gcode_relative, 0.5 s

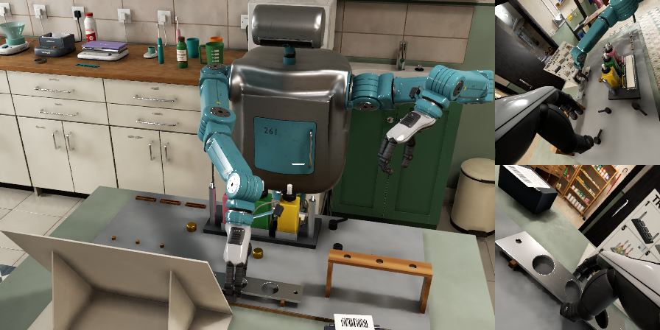R 718 0 35, 0 0 -100, 100 -1 0, 51, tips 15 13 124, 24 80 125, 6 79 126. L 465 330 254, 0 0 -100, -70 71 0, 43, tips 15 -18 124, 24 -76 125, 6 -76 125. Base. Camera 1622 247 834, -86 -21 -46, -24 97 0

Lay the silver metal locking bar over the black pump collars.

T1 G91 G1 X-0.4 Y-0.8 Z8.1 A0.0 B0.0 C0.0 S33.0
T1 M100 (thumb) 2.2 29.9 -9.2
T1 M100 (index) -1.1 -16.4 -2.6
T1 M100 (middle) -0.8 -17.0 -4.3
T2 G91 G1 X0.0 Y0.0 Z0.0 A0.0 B0.0 C0.0 S42.7
